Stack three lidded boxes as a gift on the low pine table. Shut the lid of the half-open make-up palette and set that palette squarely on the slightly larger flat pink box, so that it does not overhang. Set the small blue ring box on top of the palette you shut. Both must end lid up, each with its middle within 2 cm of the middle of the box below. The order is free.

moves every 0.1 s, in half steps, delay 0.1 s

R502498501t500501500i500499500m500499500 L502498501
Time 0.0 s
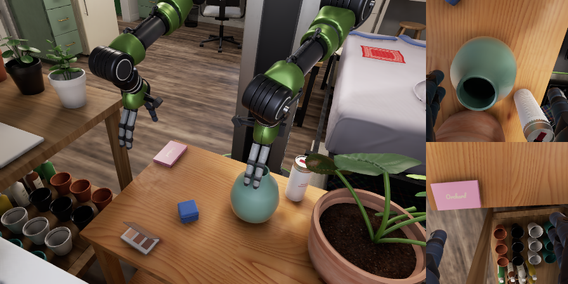C537 R454620416500600500461500408126t500425646i512574647m488574647e486530470 L538619383500600500539500592126t500575645i512426647m488426647e583530428

R505498493500498500500t500509500i500491500m500491500 L502498501499500502500
R507498480500494500500t500512500i500488500m500488500 L503496502498500503500
R510496473500486500500t500511500i500489500m500489500 L505494503495500507500
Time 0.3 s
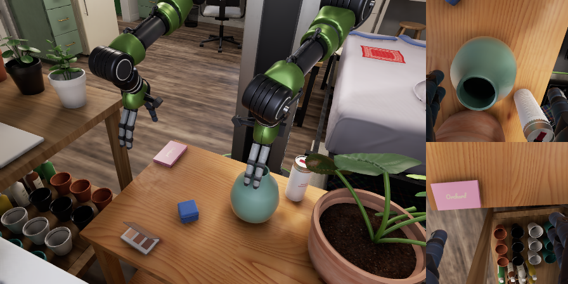C537 R454620416500600500462500408126t500427646i512571647m488571647e486530470 L538619383500600500539500592126t500575645i512426647m488426647e583530428

R508496471500478500500t500510499i500490499m500490499 L507492505493500507500
R509494477500468500500t500511500i500489500m500489500 L507490505491500509500
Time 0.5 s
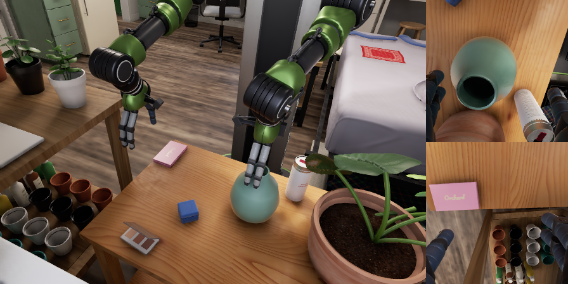C537 R454619414500600500464500407109t500436646i512562647m488562647e485530468 L538619383498600499539502592126t500575645i512426647m488426647e584530429

R509494477500460500500t500511500i500489500m500489500 L508488506490500510500
R508492474499454502500t500512500i500488500m500488500 L508484506489498512500
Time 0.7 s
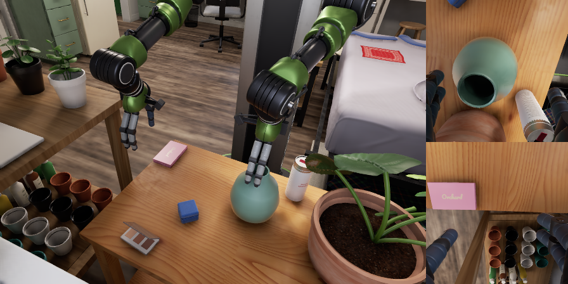C537 R455619411500600500475500403094t500444646i512555647m488555647e485529465 L539618384495600496538506592126t500575645i512426647m488426647e587531433

R508492471500452500500t500504500i500497500m500497500 L510480510488498514500
R510492473500452500500t500516499i500488500m500488500 L510474510487498515500
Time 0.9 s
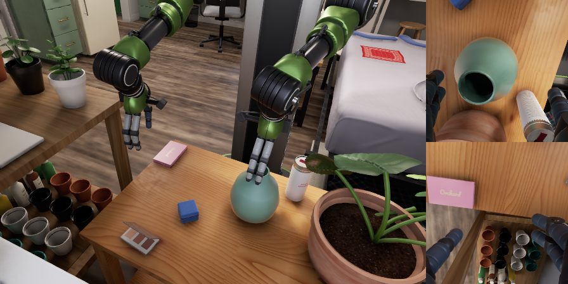C537 R456619409500600500484500401085t500448646i512550647m488550647e485529464 L539617384493600494538509592126t500575645i512426647m488426647e588531434

R510492473500452500500t500501500i500499500m500499500 L512470511487500515500
R508490474500452500500t500514499i500489499m500489499 L514464512486500517500
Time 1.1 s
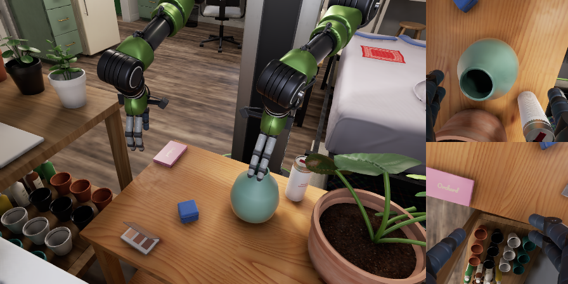C537 R456618407500600500499500400078t500452646i512547647m488547647e486528463 L540615385489599490537514592126t500575645i512426647m488426647e592532438

R507488473499452502500t500497500i500501500m500501500 L515460513484500516500
R508488474500452500500 L516454516483500517500
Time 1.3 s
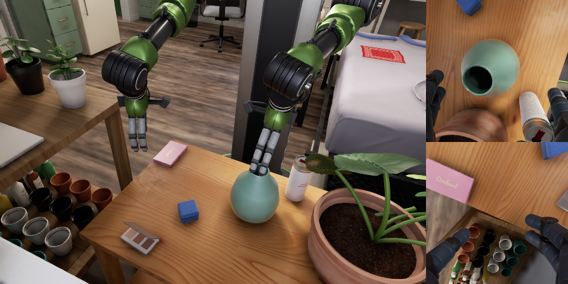C537 R457618405500600500513500401069t500457646i512543647m488543647e487528462 L541613385485598486536519591126t500575645i512426647m488426647e595533442

R508488474500452500500 L516450516483500517500
R508488474500452500500i500502500m500502500 L516446516483500517500
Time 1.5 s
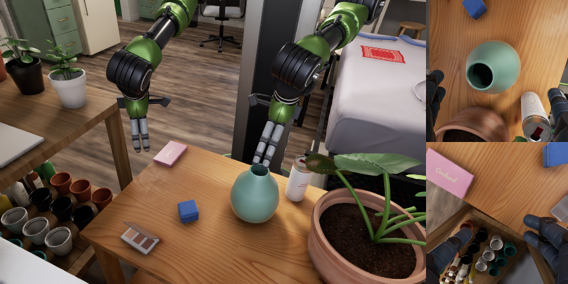C537 R458617402500600500526500404068t500458645i512542647m488542647e487528461 L542609386480596481535525590126t500575645i512426647m488426647e599533447

R508488474499452502500 L516442516484500516500
R508488474497452500500 L517440517484500516500
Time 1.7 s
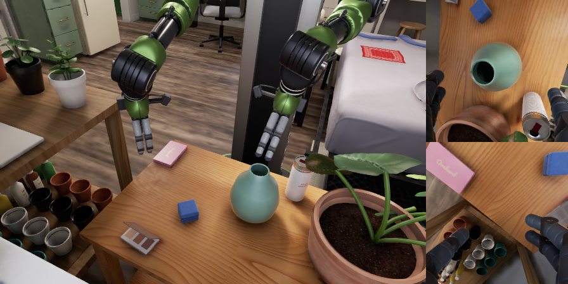C537 R458616400500600501540501408072t500455646i512544647m488544647e488528460 L543604387475594477534531589126t500575645i512426647m488426647e603532452

R510488475498452499500 L516438519484500516500
R507486476500452500500 L516438519484500516500
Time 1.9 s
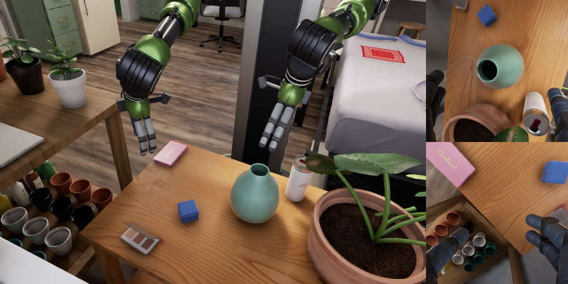C537 R459615397500600500552500415072t500455646i512544647m488544647e489528460 L544599389471592472532537587126t500575645i512426647m488426647e606532457

R508486474500452500500 L516436519484500513500
R507486476499452502500 L514436518485500511500
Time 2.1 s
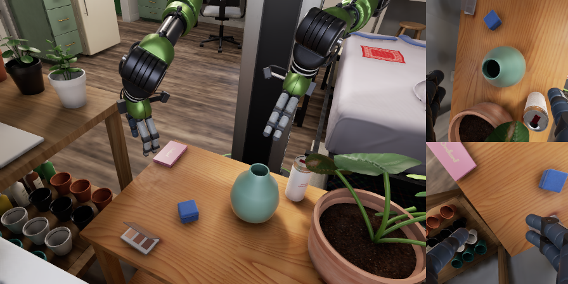C537 R460614395500600500564500423072t500455646i512544647m488544647e490528461 L545594390467589468531542585126t500575645i512426647m488426647e610531462

R507486476500452500500 L514436518486500512500
R507486476500452500500 L514436518486500512500
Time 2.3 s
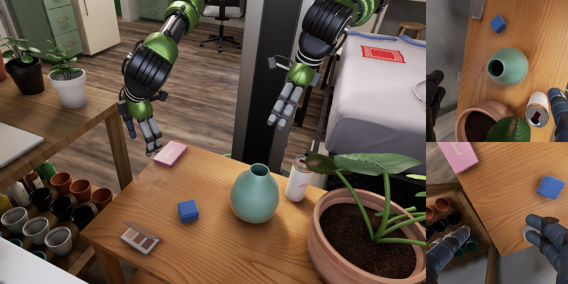C537 R460613393500600500574500432072t500455646i512544647m488544647e490528461 L547589391464586464529547583126t500575645i512426647m488426647e613529466

R507486473500452500500 L514436518486500512500
R508486474497452500500 L514438518487500511500
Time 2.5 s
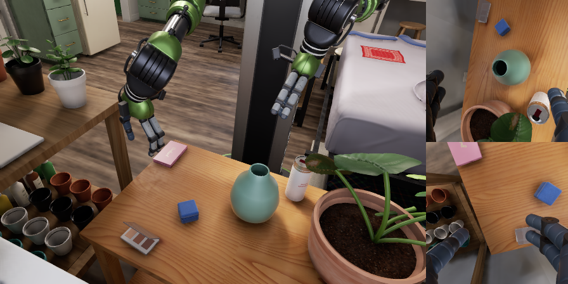C537 R461612391500600501583500444072t500455646i512544647m488544647e491528461 L548583393461583461527551582126t500575645i512426647m488426647e615528470

R508486474497452500500 L513440516487500511500
R508486474497452500500 L511444515489500509500
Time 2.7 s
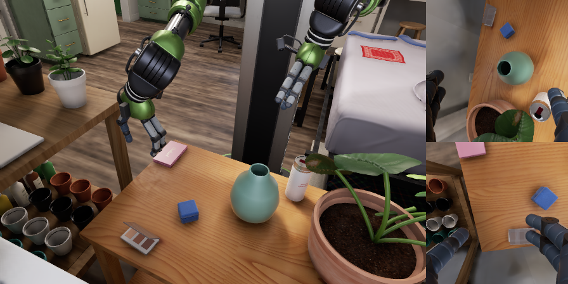C537 R461611389500600501590500456072t500455646i512544647m488544647e491529461 L549578394458580458526555579126t500575645i512426647m488426647e618526474

R507488476500452500500 L510448514490500507500
R507488476500452500500 L511454513491500506500
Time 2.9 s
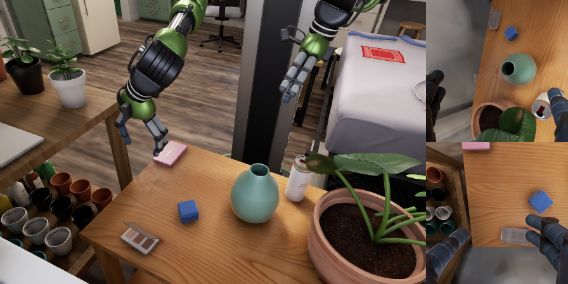C537 R462610386500600500595500469072t500455646i512544647m488544647e492529462 L550573395456578455524558578126t500575645i512426647m488426647e620525477

R507488476500452500500 L509458511493500507500
R507486476500452500500 L507462510493500507500
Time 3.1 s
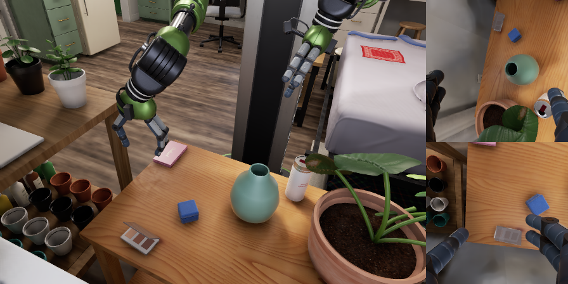C537 R463609384500600500598500482072t500455646i512544647m488544647e492529463 L551569396454576453523561576126t500575645i512426647m488426647e621524479

R507486476497452500500 L506464509494500505500
R508486474497452500500 L506470509495500504500
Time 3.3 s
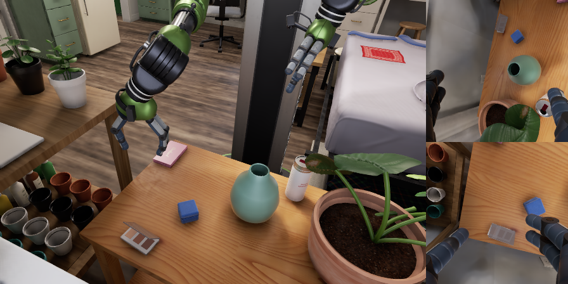C537 R463608382500600501600500496072t500455646i512544647m488544647e493529463 L551565396453574452522563575126t500575645i512426647m488426647e622523481

R508488474497452500500 L506474509495500504500
R507488473500452500500 L504480508
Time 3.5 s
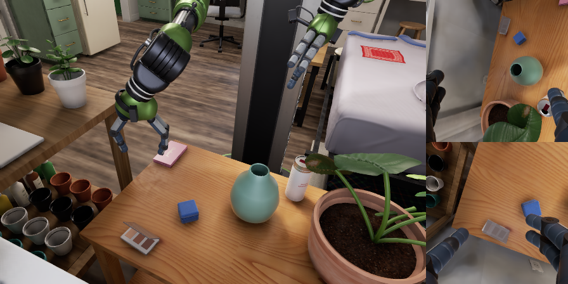C537 R464607380500600500599500511072t500455646i512544647m488544647e493529464 L552563397452572450521564574126t500575645i512426647m488426647e623522482

R507488476500452500500 L503484507496500502500
R507488476500452500500 L502490504
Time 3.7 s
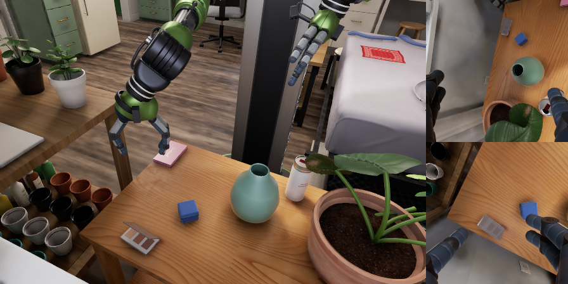C537 R465606377500600500597500524072t500455646i512544647m488544647e493529465 L552561398451571450520565573126t500575645i512426647m488426647e624521484

R508488474498452499500
R508490474498452499500
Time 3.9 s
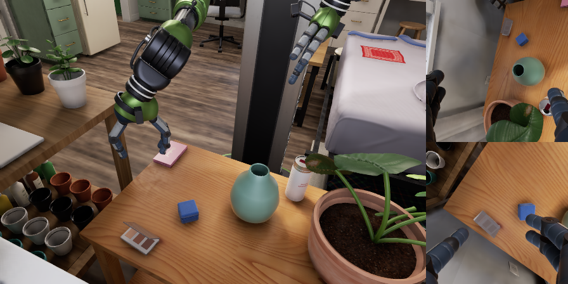C537 R465605375500600501593500538072t500455646i512544647m488544647e493530465 L552560398451571449520566572126t500575645i512426647m488426647e624521484

R507490473498452499500 L500498503
R507490473499452502500
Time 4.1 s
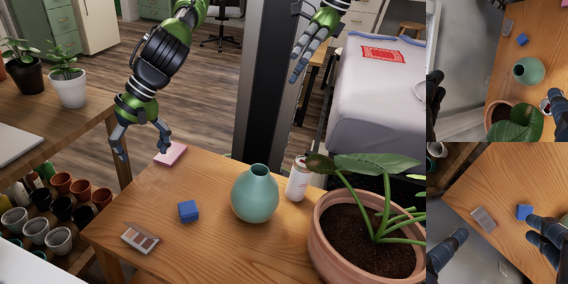C537 R466604373500600501586499550072t500455646i512544647m488544647e493530465 L552560398451571449520566572126t500575645i512426647m488426647e624521484

R507490473499452502500
R508492474500454500500
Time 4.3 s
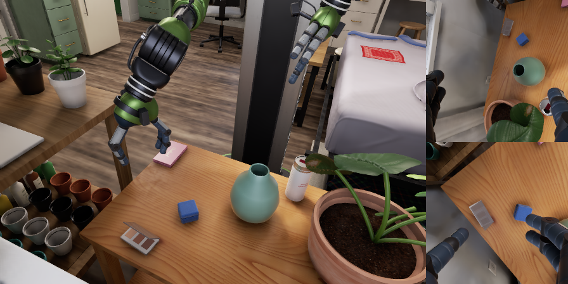C537 R467603370500600501578499562072t500455646i512544647m488544647e493529464 L552560398451571449520566572126t500575645i512426647m488426647e624521484

R507494476498456499500
R508494479498462499500
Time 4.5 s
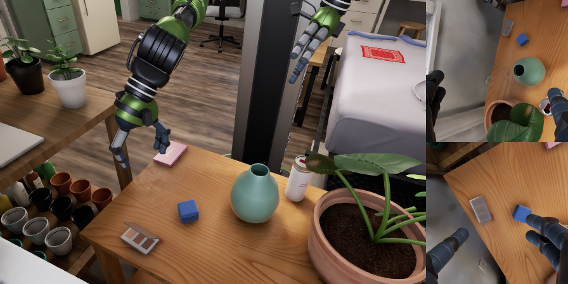C537 R467603368500600501569500572072t500455646i512544647m488544647e492529464 L552560398451571449520566572126t500575645i512426647m488426647e624521484

R505496482498468499500
R507496480500478500500
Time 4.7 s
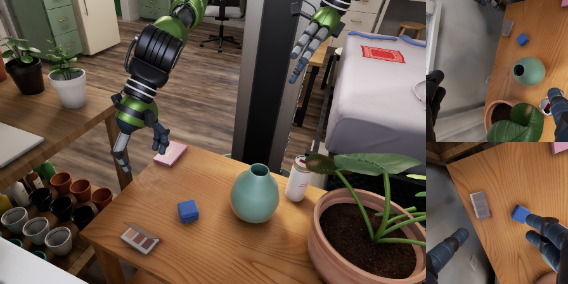C537 R468602366500600501560499580072t500455646i512544647m488544647e492529463 L552560398451571449520566572126t500575645i512426647m488426647e624521484

R506496477500488500500
R508496479
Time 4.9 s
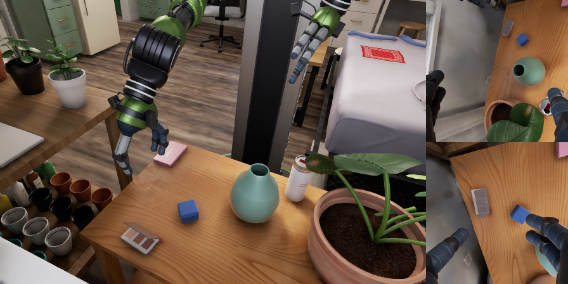C537 R468602364500600501553499585072t500455646i512544647m488544647e492529462 L552560398451571449520566572126t500575645i512426647m488426647e624521484

hold
hold
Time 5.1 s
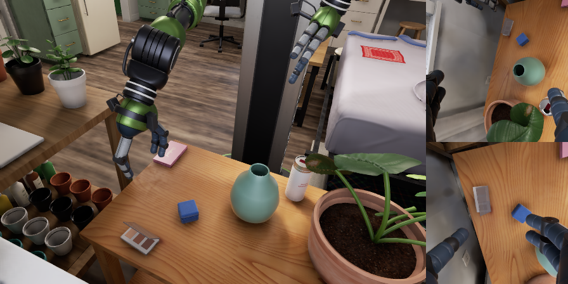C537 R469602362500600501551499586072t500455646i512544647m488544647e492528460 L552560398451571449520566572126t500575645i512426647m488426647e624521484

hold
hold
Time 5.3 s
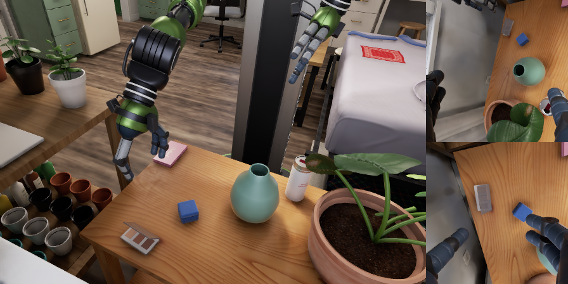C537 R469602361500600501552499586072t500455646i512544647m488544647e492528459 L552560398451571449520566572126t500575645i512426647m488426647e624521484

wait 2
L500498503
hold
R500498503
hold
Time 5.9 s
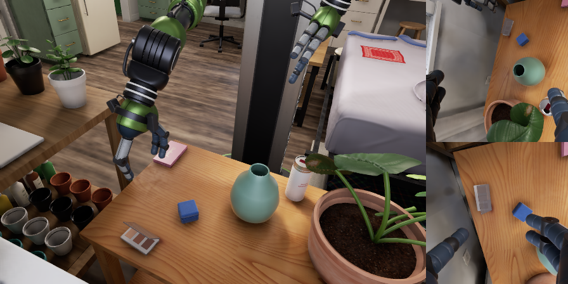C537 R469602361500600501552500586072t500455646i512544647m488544647e492528460 L552559398451571449520566572126t500575645i512426647m488426647e624521484

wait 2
R499500502 L500500503
R499506502e500508500 L500508503e500506500
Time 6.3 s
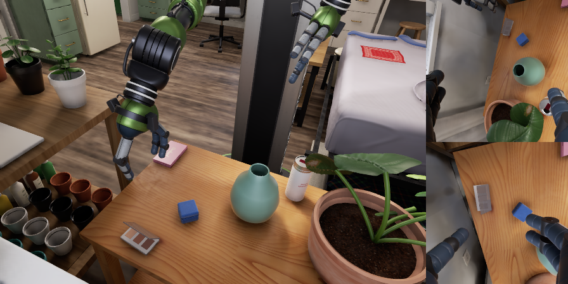C537 R469602361500600501552499586072t500455646i512544647m488544647e492528460 L552559398451571449520566572126t500575645i512426647m488426647e625520484

R499518502e500520500 L500520503e500520500
R500534503e499536502 L500534503e500536500
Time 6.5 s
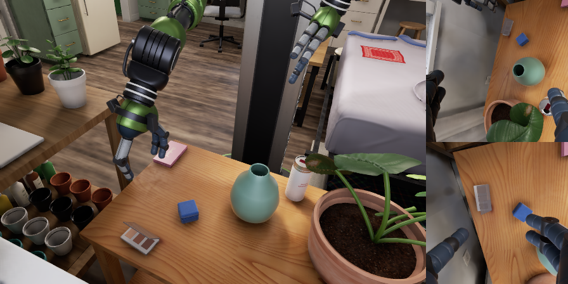C537 R469602361500600500552500586072t500455646i512544647m488544647e492528460 L552560398451571449520566572126t500575645i512426647m488426647e625521484

R500548503e500548500 L500548503e499546502
R500562503e498552499 L500560503e500552503
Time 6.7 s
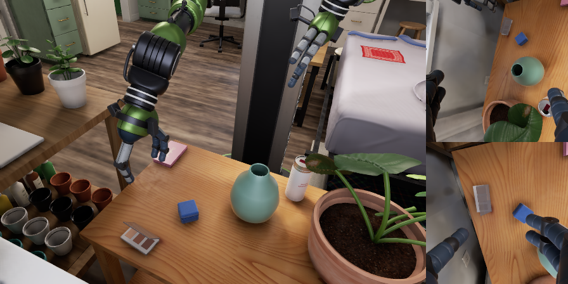C537 R469606361500600500552500586072t500455646i512544647m488544647e492530460 L552563398451571449520566572126t500575645i512426647m488426647e625523484

R500564500e500554497 L500564503e500554503
R502562501e498554499 L500562503e500554503
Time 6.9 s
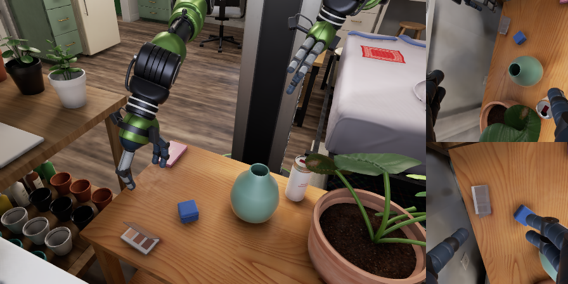C537 R469611361500600501552499586072t500455646i512544647m488544647e492535460 L552569398451571449520566572126t500575645i512426647m488426647e625527484

R500556500e500554500 L500558503e500554500
R500550503e500554503 L500552503e498554499
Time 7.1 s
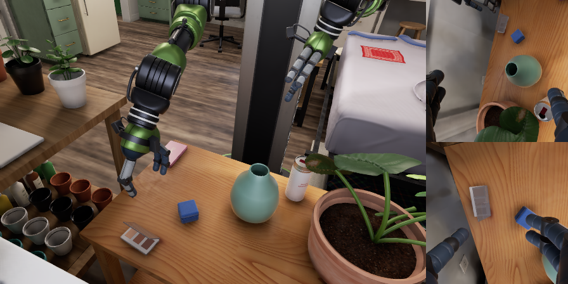C537 R469616361500600501552499586072t500455646i512544647m488544647e492539459 L552574398451571449520566572126t500575645i512426647m488426647e625532485

R500550503e499554502 L500550503e498554499
R500550503e499554502 L500550503e498554499
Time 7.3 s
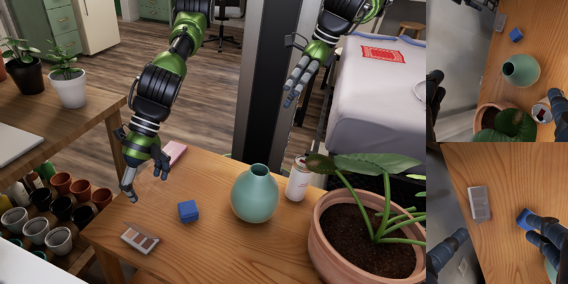C537 R469621361500600501552500586072t500455646i512544647m488544647e492544459 L552579398451571449520566572126t500575645i512426647m488426647e625536485

R500552500e500554500 L500552500e498554499
R500554500e500554500 L500554500e497554500
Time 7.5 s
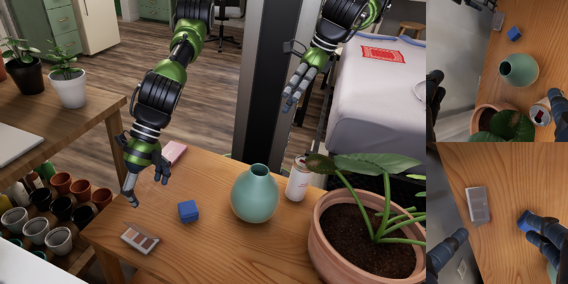C537 R469625362500600501552499586072t500455646i512544647m488544647e492548459 L552583398451571449520566572126t500575645i512426647m488426647e625541485

R500550500e500554500 L500552500e497554500
R500552503e500554500 L500552503e500554500
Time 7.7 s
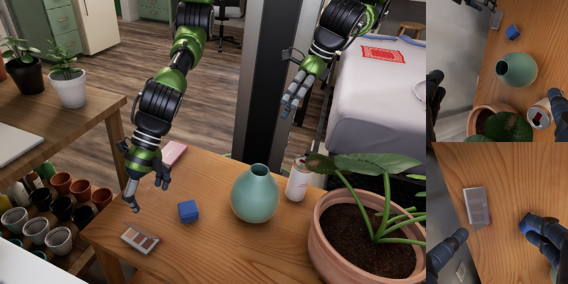C537 R469630361500600500552500586072t500455646i512544647m488544647e492553459 L552588398451571449520566572126t500575645i512426647m488426647e625545485

R500550503e499554502 L500550503e500554500
R500550503e499554502 L500550503e500554500
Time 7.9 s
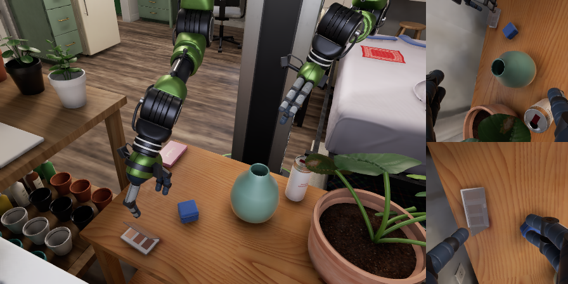C537 R469634361500600501552499586072t500455646i512544647m488544647e492557459 L552592398451571449520566572126t500575645i512426647m488426647e625550485

R500544500e500554503 L500544503e498554499
R500532500e500548503 L500534503e498548499
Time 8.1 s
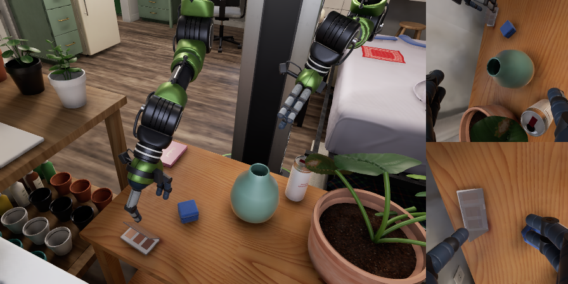C537 R469639362500600501552500586072t500455646i512544647m488544647e492562459 L552596398451571449520566572126t500575645i512426647m488426647e625554485

hold
R500506503
